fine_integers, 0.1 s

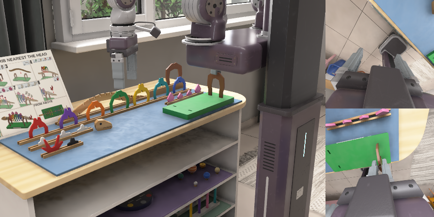R 330 -244 882, 1 0 -100, -1 -100 0, 16. L 137 438 1007, 0 -1 -100, 49 -87 1, 94. Base. Camera -695 1147 1280, 66 -68 -31, -72 -69 -2
32954,-24350,88205,31386,-85,174,1647,13746,43785,100732,30310,7901,-38,9400,0,0,0

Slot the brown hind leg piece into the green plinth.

34223,-24477,90821,31397,-1199,150,1647,13741,43801,100743,30309,7901,-39,9400,13,-6,4
